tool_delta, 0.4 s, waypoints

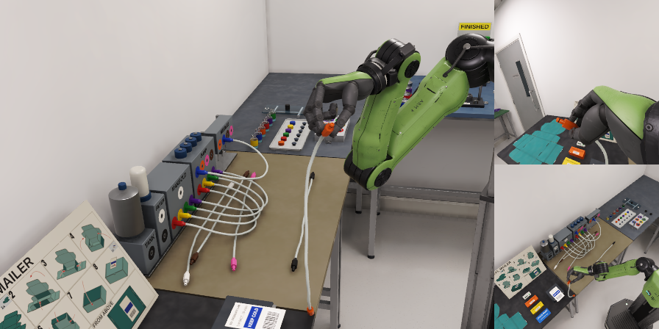R 122 364 892, -30 61 -73, -95 -27 16, 8, tips 14 34 124, 25 57 126, 7 56 125, -10 42 56. Base. Camera 1720, -3 43 90, 100 6 0

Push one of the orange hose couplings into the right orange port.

R499500499500500500492t503525490i496487495m499489495r500500500 B472503373
